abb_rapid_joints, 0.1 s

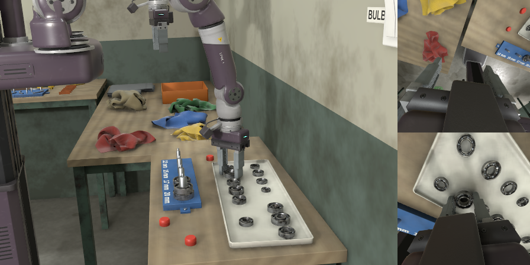R joints -6 68 28 68 0 15 -30, 465 -143 19, 0 0 -100, 58 -81 0, 41. L joints 11 11 16 122 0 30 -11, 361 249 333, 0 0 -100, 0 -100 0, 94. Torso joints 918. Base. Camera 82 -1241 473, 25 93 -28, 96 -27 -4
T_ROB_R: MoveAbsJ [-6.4,68.4,28.3,68.3,0.5,14.6,-29.8], vmax, fine, tool0;
T_ROB_R: g_MoveTo 40.9;
T_ROB_L: MoveAbsJ [11.3,11.4,16.0,121.9,-0.4,30.4,-10.9], vmax, fine, tool0;
T_ROB_L: g_MoveTo 94.0;
Set_torso [918.0];
Set_base [0.0,0.0,0.0];

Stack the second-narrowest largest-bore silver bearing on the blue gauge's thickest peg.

T_ROB_R: MoveAbsJ [-5.8,62.7,30.1,73.2,0.5,13.5,-30.4], vmax, fine, tool0;
T_ROB_R: g_MoveTo 28.9;
T_ROB_L: MoveAbsJ [11.3,11.4,16.0,122.0,-0.4,30.3,-11.0], vmax, fine, tool0;
